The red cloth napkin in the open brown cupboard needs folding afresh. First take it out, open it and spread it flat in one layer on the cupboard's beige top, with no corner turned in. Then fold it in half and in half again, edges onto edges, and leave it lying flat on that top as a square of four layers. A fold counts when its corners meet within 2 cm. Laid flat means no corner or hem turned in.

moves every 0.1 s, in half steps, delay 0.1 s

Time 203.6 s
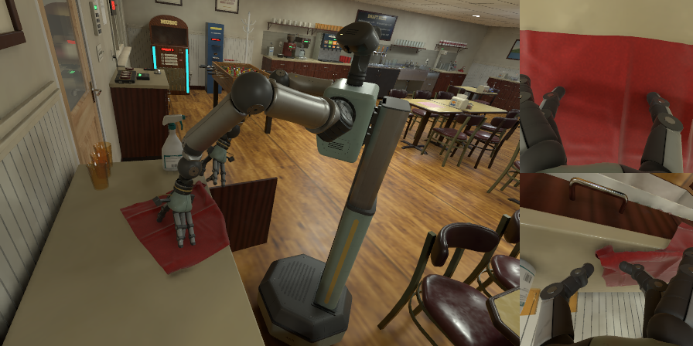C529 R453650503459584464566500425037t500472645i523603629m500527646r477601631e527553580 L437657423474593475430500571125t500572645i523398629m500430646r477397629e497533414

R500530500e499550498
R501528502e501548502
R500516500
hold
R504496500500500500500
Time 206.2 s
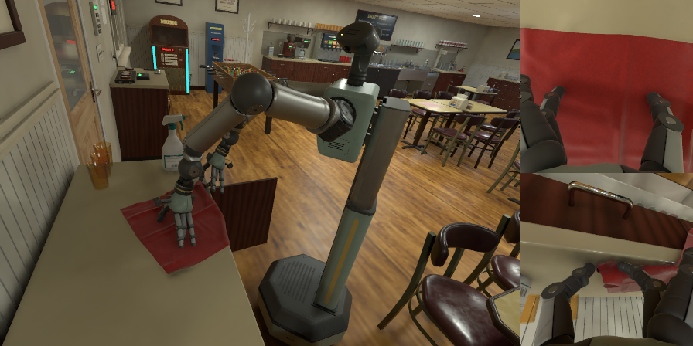C529 R452657502458584465565501424032t500474645i523603629m500524646r477601631e527563579 L437658423474593475430500571126t500573644i523398629m500429647r477397629e497534414

Rt500505500m500496500
R504500500t500505500m500496500 L503502501
Rt500506500m500496501
Rt500506500m500496501 Lt500498501m500502500
Rt500506500m500495500
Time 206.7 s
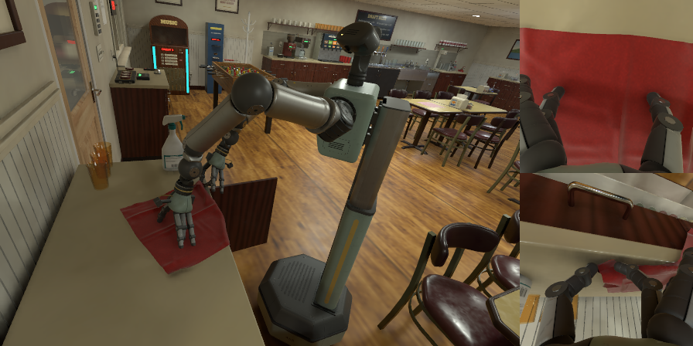C529 R452657502458584465565501424022t500478645i523603629m500519646r477600631e527563580 L437658423474593475430499571126t500572645i523398629m500429646r477397629e497534414

R504502498t500506500m500494500 L504502498m500502501
Rt500506500m500494500 Lm500502501
Rt500506500m500494500 Lt500498501
Rt500506499m500494499
Rt500507499m500494499
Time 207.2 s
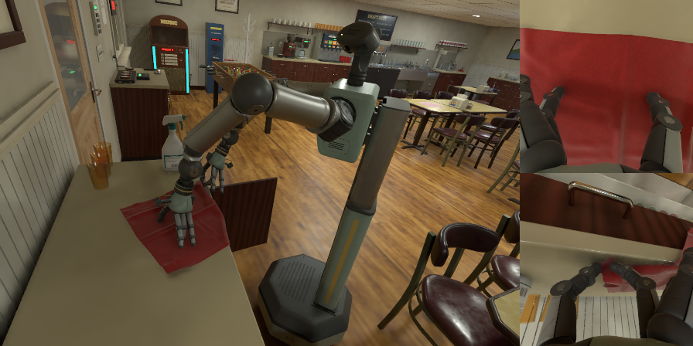C529 R452657502458584465565501424009t500484646i523603629m500511647r477600631e527563580 L437658423474593475430499571126t500572645i523398629m500429646r477397629e497534414

R504500498m500494500
R504500500t500506500m500495500
R504502500t500505500m500495500
Rt500505500m500494500
R504502498t500506499m500495499 Lm500502501
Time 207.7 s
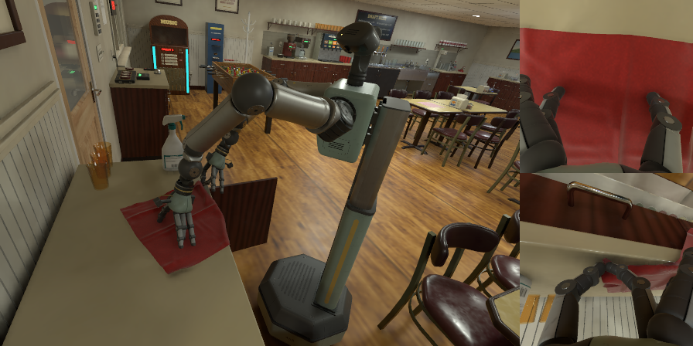C529 R452657502458584465565501424000t500490645i523603629m500505647r477600631e527563580 L437658423474593475430499571126t500572645i523398629m500429646r477397629e497534414

R504502498t500507499
R504502498t500506499
Rt500513493i500497503m500480489r500501499
R504502498t500523487i500494505m500464477r500498501
R504500498t500530480m500456465r500495504
Ri500494505r500494505 Lt500497501
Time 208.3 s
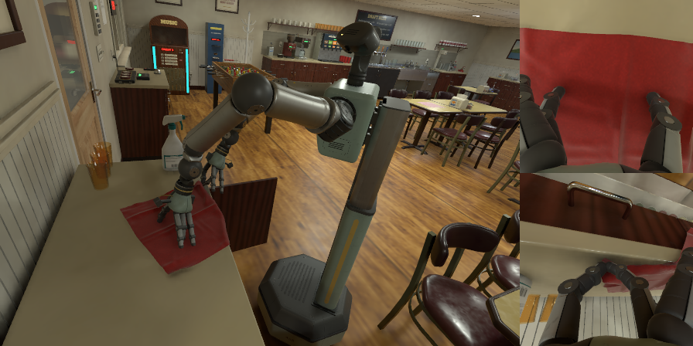C529 R452657502458584465565501424000t500493645i523601630m500505648r477599633e527563580 L437658423474593475430499571126t500572645i523398629m500429647r477397629e497534414

R503500501t500528482i500494505r500495504 Lt500497500
Ri500494505r500497502
Ri500493505r500497502
Lm500503501
Rr500497502
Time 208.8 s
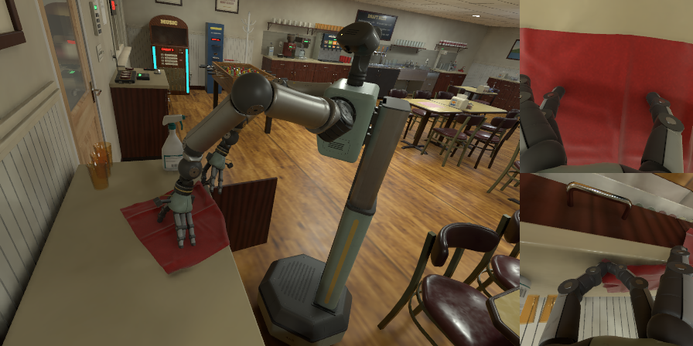C529 R452657502458584464565500424000t500494645i523592638m500504648r477590639e527563580 L437658423474593475430499571125t500572644i523398629m500429647r477397629e497534414

Ri500497502 L498502496499502498500
R503502501i500496502 L488502488499506498500
L480504480500508500500t500497501
L477506478500508500500m500502500
R502504499i500496502 L475506478499508498500
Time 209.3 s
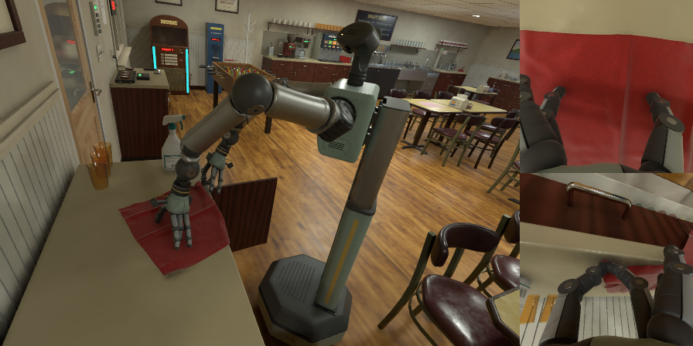C529 R452657502458584464565500424000t500494645i523586642m500504648r477587641e527563580 L434658421473593476432500573124t500572644i523398629m500430647r477397629e497534414

Ri500496502 L473506479499510498500t500498502
Ri500495502 L472506482499510498500
L472508482497510499500
Ri500497501 L470508487497510499500
Ri500497501 L469508490497510499500
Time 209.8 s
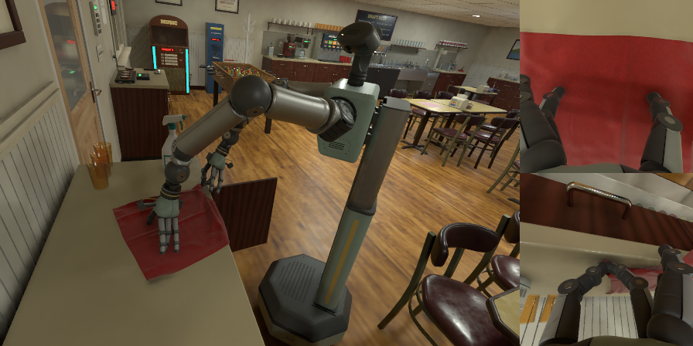C529 R452657502458584464565500424000t500494645i523580644m500504648r477587641e527564579 L426658417472593479439500579126t500573645i523398629m500429646r477397629e496536415

Ri500498501 L470508492499510498500
L469508494497510499500t500496501
L468506497497510499500t500496501m500503502
L468506497497510499500
Rt500500501i500501499m500498499r500501499 L468508497497510499500t500496501
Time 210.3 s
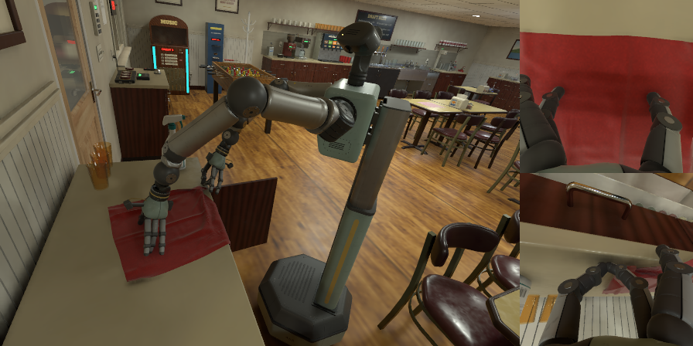C529 R452657502458584464565500424000t500494645i523578645m500504648r477587641e527564579 L418658416469593482447499585126t500572645i523398629m500429646r477397629e493537418

Rt500500501i500511494m500500499r500506496 L471508498497510499500m500504502
Ri500517490r500509493 L479508498m500505502
Rt500501499i500519489r500510493 L490508498499502498500
Rt500508496i500512492m500486493r500507494
Rt500512494i500503498m500480490r500505496 L501508497497500499500t500498501m500506502
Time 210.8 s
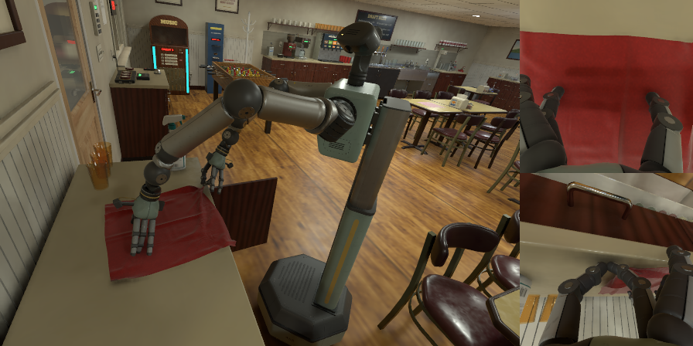C529 R452657502458584464565500424000t500493646i523592637m500507648r477593637e527563579 L411658415468593484453499588125t500571645i523398629m500428647r477397629e491539421

Rt500520489i500497502m500469481r500502499
Rt500521488i500493505m500467479r500499500 Lm500506501
Rt500527482m500455466r500497502 L502508499t500498501
Ri500493504r500494504 Lt500498501m500506501
Ri500493504m500456467r500493504
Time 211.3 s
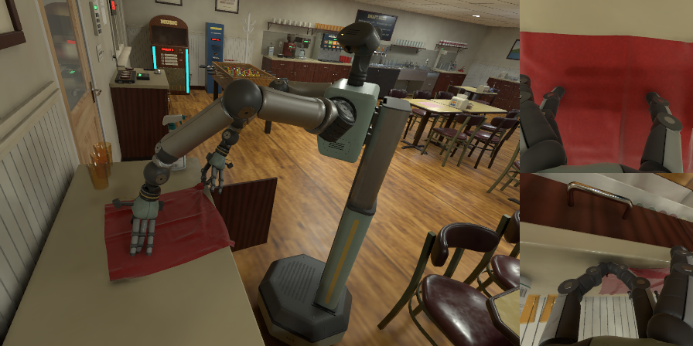C529 R452657502458584465565501424000t500495644i523592638m500505647r477594636e527564579 L411658415468593484453499588125t500571645i523398629m500429646r477397629e491539421

Rt500514493i500493504m500476486r500493504 Lt500499501
Rt500512494i500497502m500480488r500495503
Rt500513494i500501500m500478488r500498501 Lt500499500
Rt500517491m500474484r500500501 L501506497
Rt500520489i500501499m500468479r500499500 L493504490497504499500m500505502
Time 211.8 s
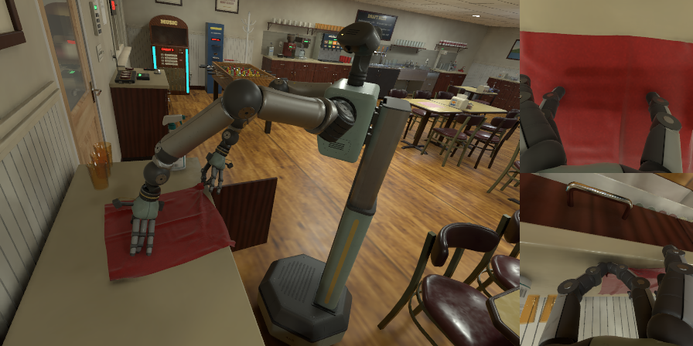C529 R452657502458584464565500424000t500494645i523586641m500505647r477586641e527564579 L411658415468593484453499588125t500572645i523398629m500430646r477397629e491539421

Ri500499500m500469480r500499501 L486504482497508499500
Rr500499500 L483502477499508498500
Ri500499501r500499500 L485502476499508498500
L486502478500508500500
R503504501 L486502478500508500500m500502501
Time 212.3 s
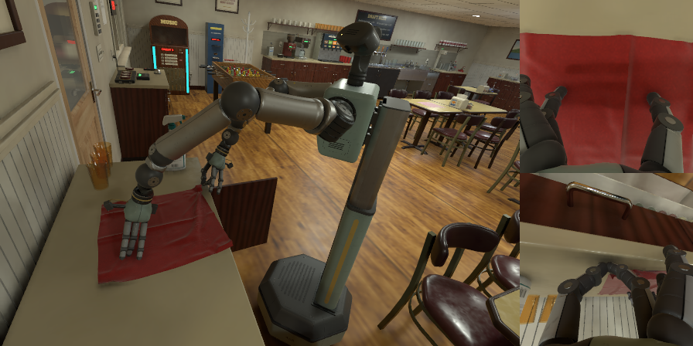C529 R452657502458584464565500424000t500494644i523585641m500505647r477585641e527564580 L407658411468593485459501591123t500573645i523398629m500432647r477397629e490541422

L485502476498508501500m500501501
L487502482498508501500
L495502489t500498501m500499500
hold
hold
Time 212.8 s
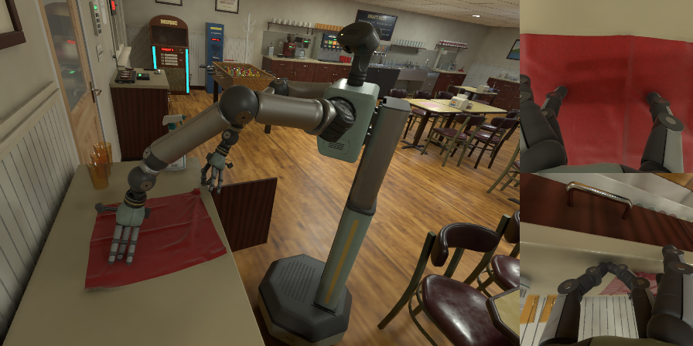C529 R452657502458584464565500424000t500494644i523585642m500505647r477585641e527563580 L403658407467593486464501593123t500573645i523398629m500432648r477397629e489543422

R503490501t500519490m500470481 L508480499t500496501m500499499
R502476499t500510494i500504497m500481488r500505498 L513456501t500493500m500502499
R504454498t500492499i500511492m500503496r500510494 L525428506500498500500t500491500m500506499
R510444498500498500500t500481500i500513491m500519499r500513491 L542412510499492498500t500490499m500509499
R515446495500488500500t500480501i500513491m500520500r500513490 L556408517502488499500t500496501i500500501m500508502r500501500
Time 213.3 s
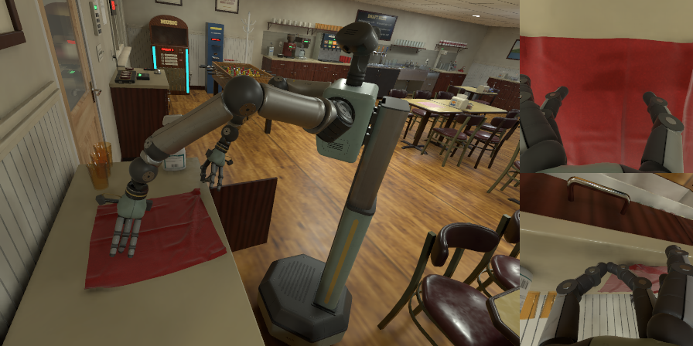C529 R452651502459584464566500424000t500492644i523590638m500507645r477591638e527561581 L406648407467593486463501593112t500565645i523398629m500436647r477397629e492536419

R520456491500480500500t500483501i500508494r500510492 L565416519502484499500t500483502i500503503m500527502r500503503
R521462488502476499500i500506495 L567420518501482497500t500503500i500500501m500501500r500500499
R523466483501476497500t500495500 L566420516499482498500t500501499m500498498r500499499
R522470486501478497500i500502498 L565422517499482498500t500504499i500499499m500493498
R519474489500482500500 L562428516501484497500t500500499m500495499
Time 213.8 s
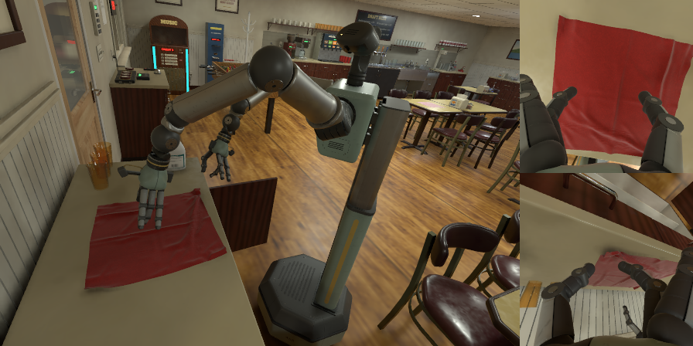C529 R457641498467585458578500438035t500473645i523602629m500526646r477602629e528552583 L423625412469594482450500586098t500561646i523398630m500445648r477400632e507518412

R515480493500486500500 L550440515501486497500i500498498r500497498e532470492
R512486497500490500500 L537458510499490498500t500499499i500497497
R505492498500494500500 L520478504r500496496
L507492501r500498498
hold
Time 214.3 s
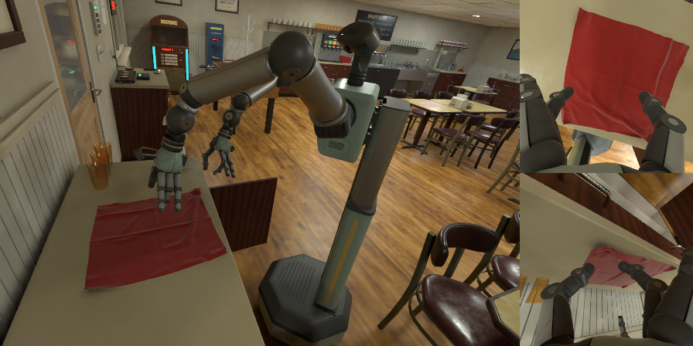C529 R460637497472585455584500446036t500472645i523602629m500526646r477602629e528549583 L432614415472594480442500582099t500560645i523400631m500443647r477398630e516510409

hold
R505498502
hold
hold
hold
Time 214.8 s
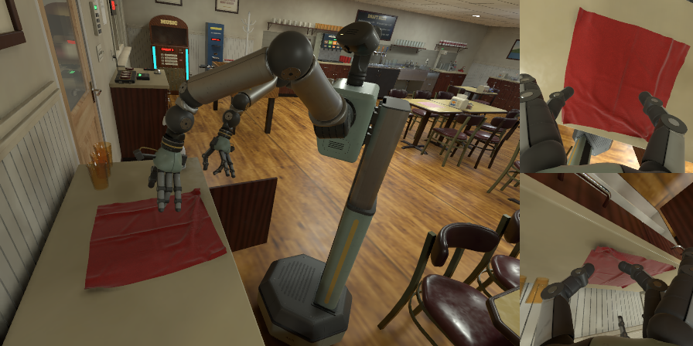C529 R460637497472585455584500446036t500472645i523602629m500526646r477602629e528549583 L432614415472594480442500582100t500560645i523400631m500443647r477397629e516510409

R501500502
hold
hold
hold
R503500501t500503500m500497500 L513502499504492500500t500496500i500498498m500502499
R500502500t500507500m500493500 L521510497510484498500t500492500m500505499
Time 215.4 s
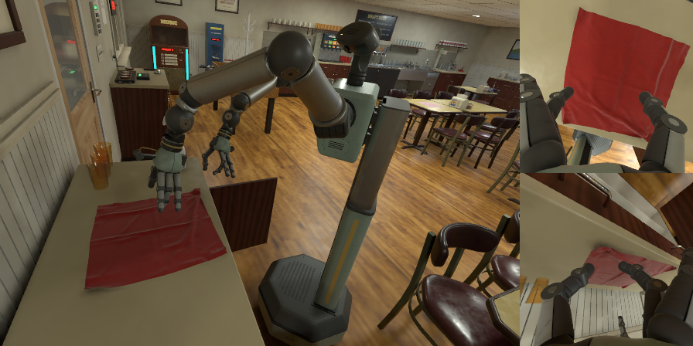C529 R460637497472585455584500446036t500472645i523602629m500526646r477602629e528549583 L432614415472594480442500582100t500560645i523400631m500443647r477397629e516510409

R498504496t500510500m500490500 L530518493514476496500t500489500m500509499
R498504495498500501500t500503499i500500501m500495499 L535522491516470497500t500490500m500510500
R496504495t500513496i500496504m500482493r500496504 L540524491517468499500t500492500m500511500
R497506497t500501500i500500501m500499500r500501500 L541524493519466498500m500512500
R496506495499500503500m500500501 L541522493518468496500t500495500m500512500
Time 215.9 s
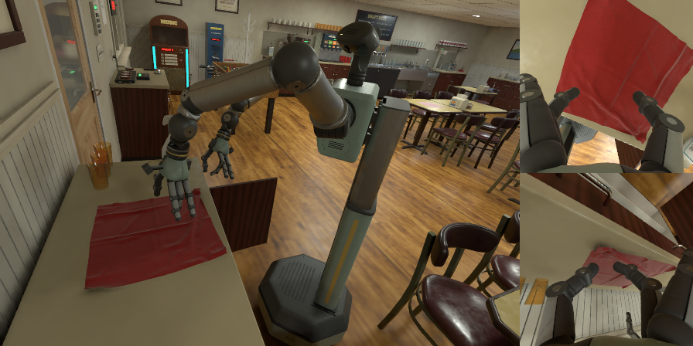C529 R458639496471584455584500446018t500480644i523603629m500516645r477602629e528551582 L440620413478597487425492566078t500549645i523401632m500453646r477397629e520515402

R494506496497500503500t500508497i500499500m500489496r500499501 L541524493518468496500t500494500m500512500
R493508494496500502500t500499501i500502498m500502502r500501499 L540524491518466496500t500492500m500512500
R493510494496500502500t500502500i500502498m500498500r500501499 L540524491518466496500t500492500m500512500
R492510493t500508498i500501499m500490497r500499501 L542524492518466496500t500491500m500512500
R492510493497500503500t500499501i500504496m500504501r500502498 L542524492518468496500t500489500m500512500
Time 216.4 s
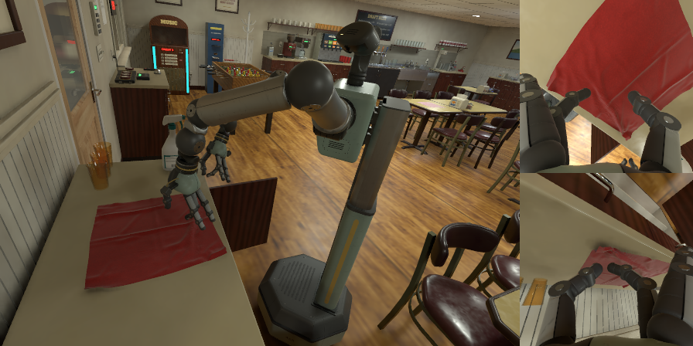C529 R456641494470583453584500446008t500485644i523599632m500511645r477601631e527554580 L450627411484599498408485537053t500541645i523401632m500470646r477397629e527522393

R492510493m500506502 L542524490518468496500t500488500m500511500
R490512493496500502500t500495502i500504496 L540524491518466496500t500488500m500505500
R492510493496500502500i500503498 L541524493518466496500t500488500m500505500
R493510494 L541526493519468498500t500488500m500502500
R493510494499500503500i500504496 L542526490519468498500t500497499m500505499
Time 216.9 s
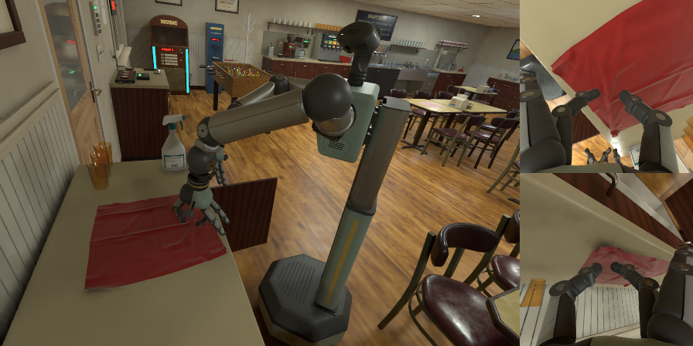C529 R453645492469581451584499446012t500484644i523599633m500514646r477601631e527558577 L460634409485598511401485504026t500527645i523401632m500483646r477397629e536526387

R495508494497500503500 L542524490518466496500t500489496i500499499m500519492r500504504
R495506494i500502498 L542524492518466496500t500498500i500497497m500500501r500499500
R494506496 L541524493518468496500t500497501m500496502
R497506497498500501500 L540526491519468498500t500502501m500493503r500499499
R498504496 L542526490519466498500t500498501i500497498m500495501r500499499
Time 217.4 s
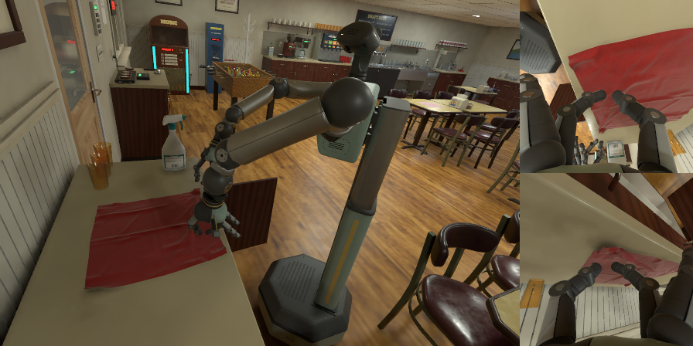C529 R450647490468580449584500446013t500484645i523603629m500515646r477601631e526561575 L470642406483596523405490471011t500518644i523401633m500490645r477398630e545526384

R498504496498500501500 L541524493518468496500t500498500
R498502496 L537522494516470497500i500496496
R497502499 L531518495513476499500i500498498
R500502500499500503500 L523510496508484499500
L513504499506492499500
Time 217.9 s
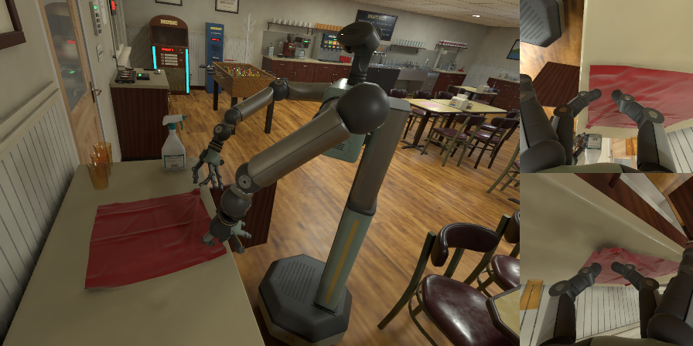C529 R449649488468579448584499446014t500484645i523603629m500515646r477601631e526563573 L480649404477592532417498445015t500517645i523398630m500485647r477399630e553528382

hold
L503498501500500500500
hold
L503498501
hold
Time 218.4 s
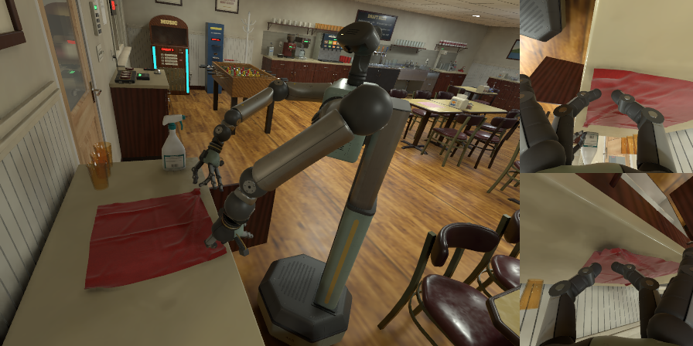C529 R449649488467579448584500446014t500484645i523603629m500515646r477601631e526564573 L481649404476591533419500442015t500517645i523398629m500485647r477399630e554528382

R503498501 L503500501
R505508502e498502490 L502508499
R508518503 L504518498
R508522503 L504522498
R506522504 L504522498498500501500
R507522506 L502522499
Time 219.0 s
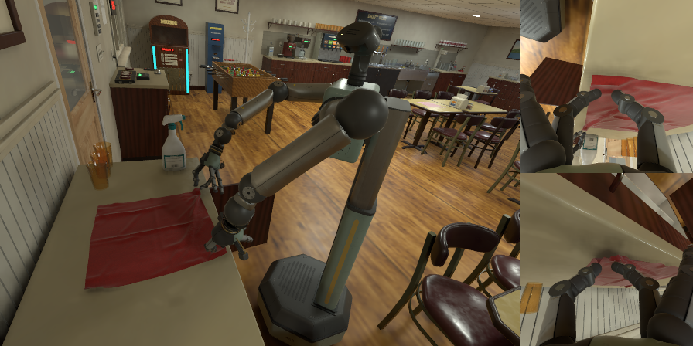C529 R449653489467579448584500446014t500484645i523603629m500515646r477601631e527565573 L481654403476591533419500442015t500517645i523398629m500485647r477399630e552530381

R507520506 L502518499
R506512504 L504512498
hold
L503498501
hold
R503498501
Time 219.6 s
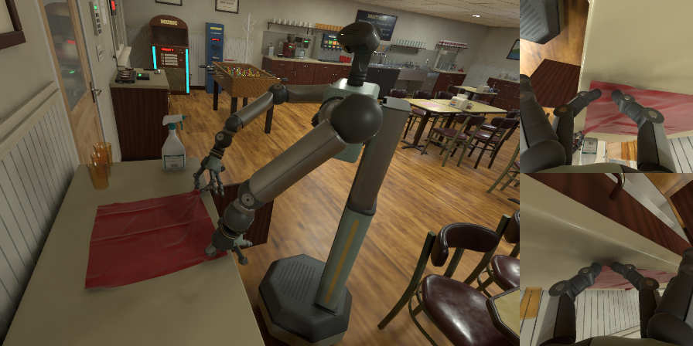C529 R450657489467579448584500446014t500484645i523603629m500515646r477601631e527568573 L481657403476591533419500442014t500517645i523398629m500485647r477399630e550532381

R502500499 L503500501
hold
R502502499 L501502502
R502502499
R501502497
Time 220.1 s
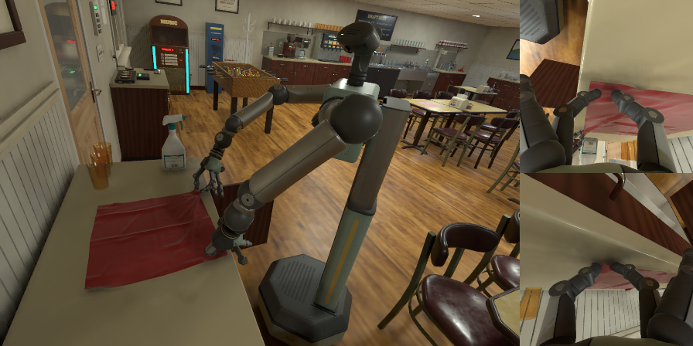C529 R450658489467579448584500446013t500484645i523603629m500515646r477601631e527568573 L481658403476591533419500442014t500516644i523398629m500485647r477399630e550532380

Lt500501501
R503502501 L503502501
R503502503t500499501 L504502500
R504504505 L505502498
R504504505 L507504497t500502501
R504504505t500498501
